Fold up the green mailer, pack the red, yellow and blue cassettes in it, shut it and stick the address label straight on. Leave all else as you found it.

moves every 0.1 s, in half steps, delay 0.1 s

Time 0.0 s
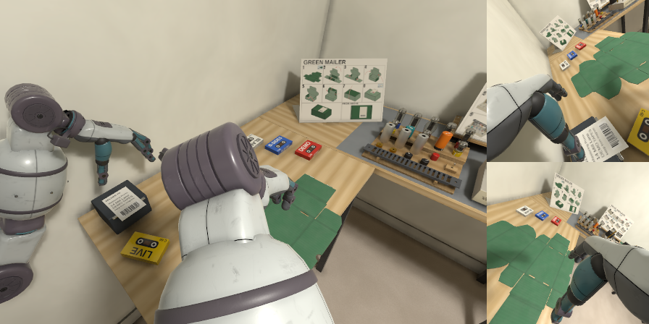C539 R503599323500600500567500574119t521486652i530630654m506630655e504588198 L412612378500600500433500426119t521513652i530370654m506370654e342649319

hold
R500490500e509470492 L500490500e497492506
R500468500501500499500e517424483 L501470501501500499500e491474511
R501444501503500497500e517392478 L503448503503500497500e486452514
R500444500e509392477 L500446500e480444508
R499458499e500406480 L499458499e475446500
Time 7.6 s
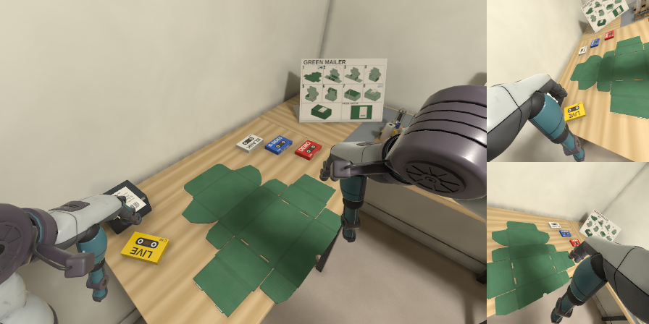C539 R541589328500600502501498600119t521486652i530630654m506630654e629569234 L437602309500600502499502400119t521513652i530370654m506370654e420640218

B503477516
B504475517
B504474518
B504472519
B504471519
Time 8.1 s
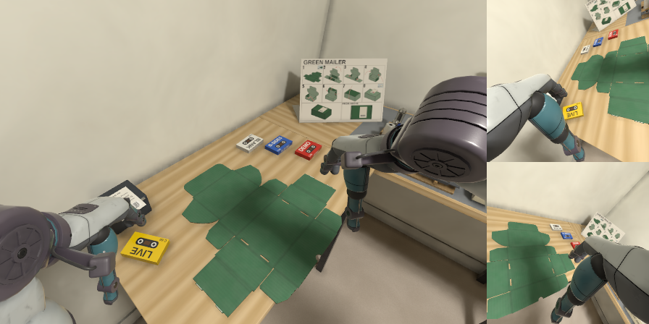C539 R543589333500600502494498600119t521486652i530630654m506630654e637569245 L441602308500600502506502400119t521513652i530370654m506370654e429640216

B505469520
B505468522
B505466523
B505465523
B505464524
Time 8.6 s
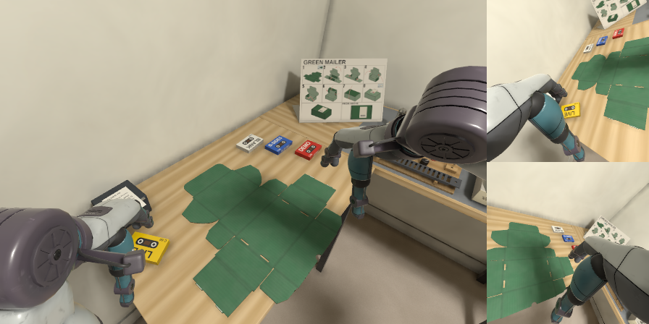C539 R546589340500600502487499599119t521486652i530630654m506630654e647569259 L446602307500600502513502401119t521513652i530370654m506370654e442640215

B505464525
B506463526
B506462526
B506460526
B506460527
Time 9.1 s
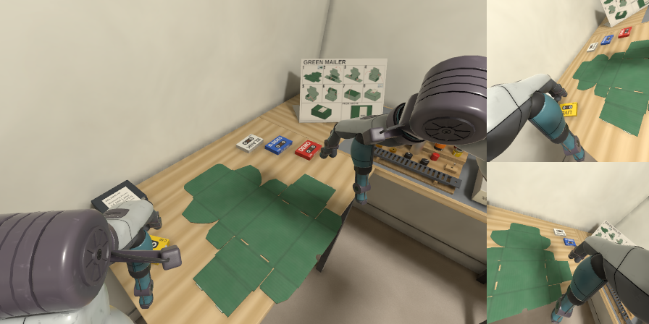C539 R549589349500600502478498597119t521486652i530630654m506630654e657569277 L453602306500600502522502403119t521513652i530370654m506370654e456640214

B506459527
B506459528
B506458528
B507458529
B507458528
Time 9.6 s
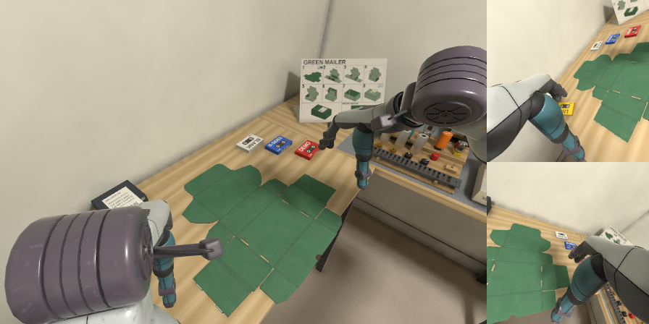C539 R552589358500600502468498595119t521486652i530630654m506630654e666569297 L460602306500600502532502405119t521513652i530370654m506370654e473640215

B507458528
B506458529
B506457529
B507457529
B507458528
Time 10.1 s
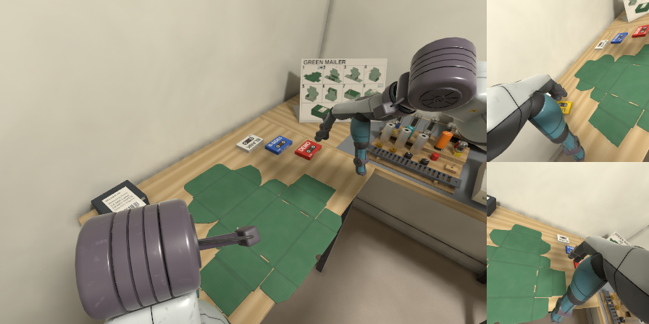C539 R554589368500600502458498591119t521486652i530630654m506630654e673569319 L467602307500600502542502409119t521513652i530370654m506370654e490640218

B507458528
B506458528
B506459528
B506460528
B506460527
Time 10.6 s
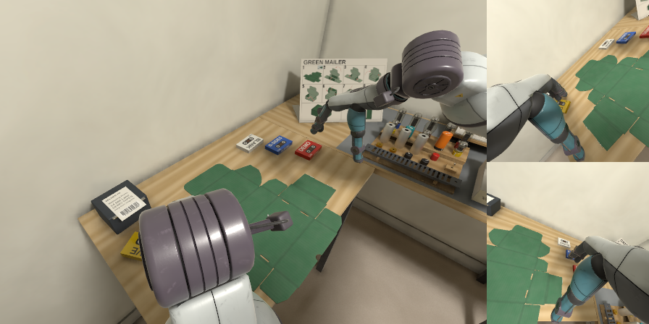C539 R554589378500600502449499586119t521486652i530630654m506630654e678569342 L475602308499600502551502414119t521513652i530370654m506370654e506640222

B506460527
B506461526
B506462526
B506464525
B505465524
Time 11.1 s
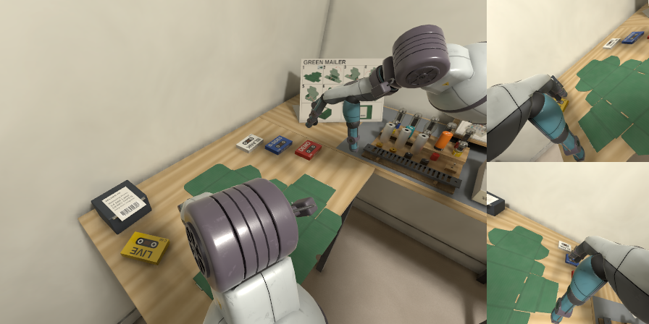C539 R553589388499600501441499581119t521486652i530630654m506630654e681569364 L481602310499600501559502419119t521513652i530370654m506370654e521640228

B505465523
B505466523
B505468522
B505469521
B504470520
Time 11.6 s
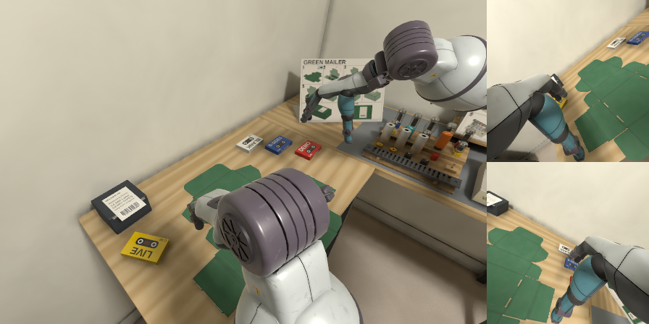C539 R552589396499600501434499576119t521486652i530630654m506630654e681569383 L487602313499600501565502424119t521513652i530370654m506370654e533640233

B504472519
B504473518
B504475517
B503476516
B503478515
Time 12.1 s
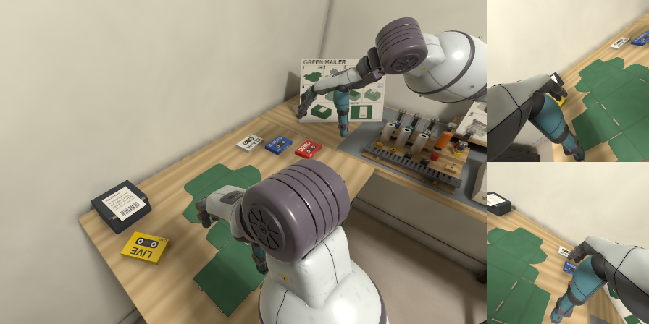C539 R551589402499600501430498571119t521486652i530630654m506630654e680569398 L491602315499600501570502429119t521513652i530370654m506370654e543640239

B503480514
B503482512
B502483511
B502485510
B502487509
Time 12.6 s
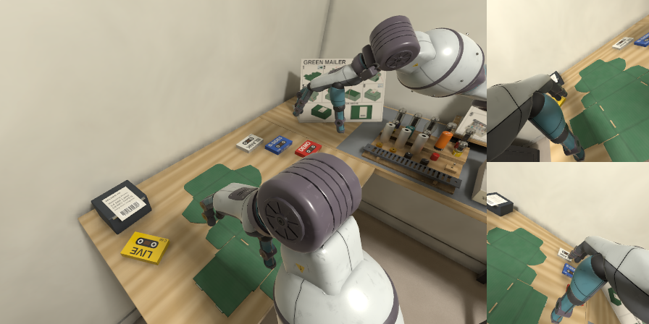C539 R549589407499600501426499568119t521486652i530630654m506630654e679569409 L494602317499600501574502432119t521513652i530370654m506370654e550640244

B501489508
B501490506
B501492505
B501494504
hold
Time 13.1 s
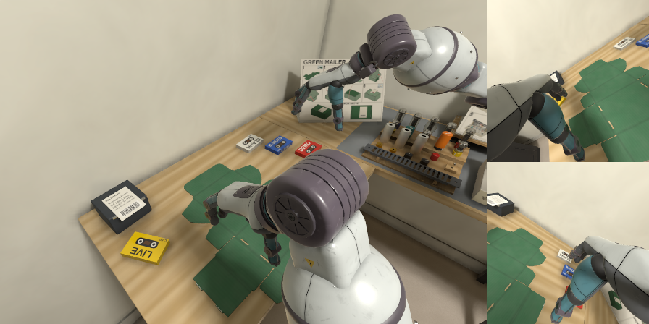C539 R549589409499600501425498566119t521486652i530630654m506630654e678569415 L495602318499600501575502434119t521513652i530370654m506370654e553640246

B500499501
hold
hold
hold
hold
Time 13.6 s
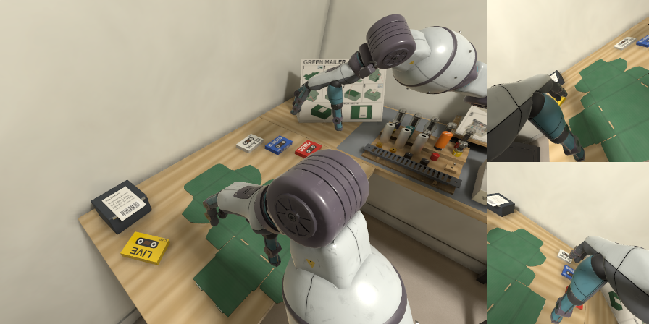C539 R548589409499600501424498566119t521486652i530630654m506630654e678569416 L495602317499600501575502434119t521513652i530370654m506370654e554640246

hold
Li498500500m500515500
Li495500500m500547489
Li493500499m502568461
Li494500499m503557442
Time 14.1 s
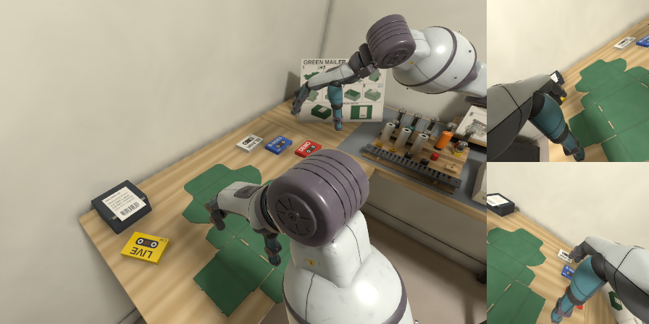C539 R548589409499600501424498566119t521486652i530630654m506630654e678569416 L495602317499600501575502434107t521514652i527371653m506402650e554640246

Lm503529451
hold
hold
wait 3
R500502497
R500504494496500501500
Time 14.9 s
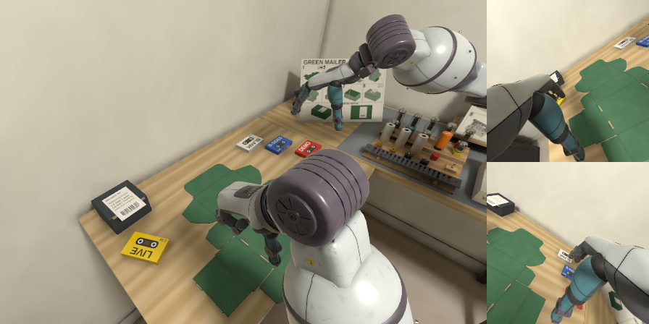C539 R548589409499600501424498566119t521486652i530630654m506630654e678569416 L495602317499600501575502434085t521514652i522371653m508445594e554640246

R500506492493500501500
R500508489490500501500
R499510484486500500500e504496501
R499512479483500500500e507494501
R499514476482500501500e508496500
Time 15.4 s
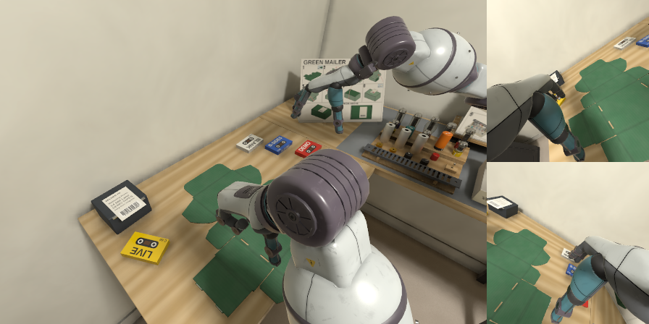C539 R548591406498600494425503566119t521486652i530630654m506630654e678569416 L495602317499600501575502434085t521514652i522371653m508445594e554640246

R500516472479500501500e510500499
R500516469475500503500e510500499
R500512466472502503500e513498499
R502512462469504503500e513498499
R502510459466504503500e513498499
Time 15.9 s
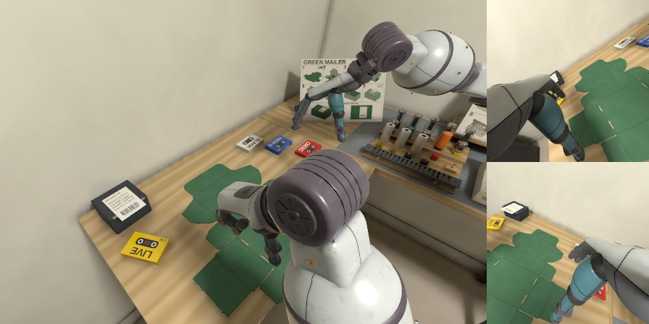C539 R548594397497597474425515564119t521486652i530630654m506630654e680569416 L495603317499600501575502434085t521514652i522371653m508445594e554641246

R502510456462506501500e514498497
R500504455459506501500e514496497
R502498453456508501500e517496497
R502496453453510501500e518498499
R502488456452512500500e520498497
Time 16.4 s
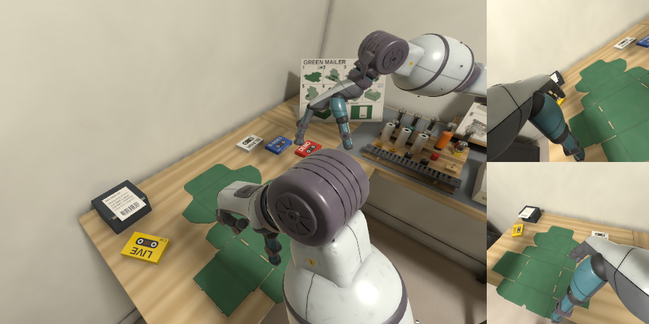C539 R548595384493582443428535560119t521486652i530630654m506630654e684568415 L495602317499600501575502434085t521514652i522371653m508445594e554640246

R500482458449514500500e520496497
R499474459446516500500e520496497
R497472463443518497500e521498496
R496464470442520495500e521496496
R493456479439522495500e521494496
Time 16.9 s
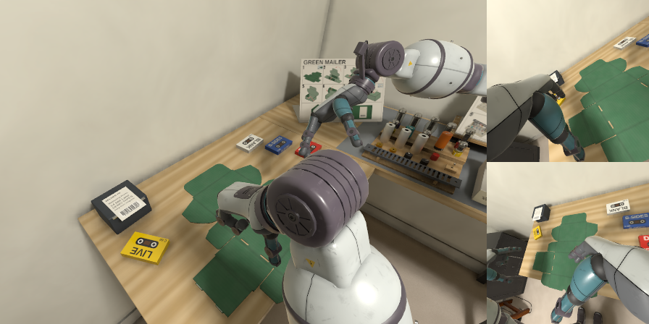C539 R548589372484548414435561546119t521486652i530630654m506630654e689567414 L495603317499600501575501434085t521514652i522371653m508445594e554641246

R490454484438524494500e521496496
R487448493435524494500e520496497
R483446500435524494500e517496497
R479444507434526492500e514498497
R474438514434526492500e511496497
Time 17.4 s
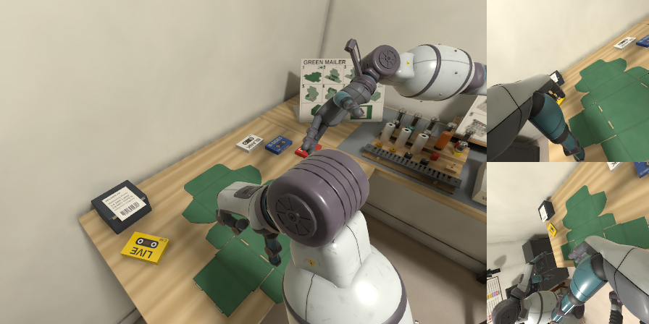C539 R544574368466497406446583517119t521486652i530630654m506630654e693566414 L495603317499600501575501434085t521514652i522371653m508445594e554641246

R472444522434526492500e509496497
R467446532434528492500e507498499
R464452541434528492500e503498500
R461464546434528490500e500500500
R460472553434530487500e499498501
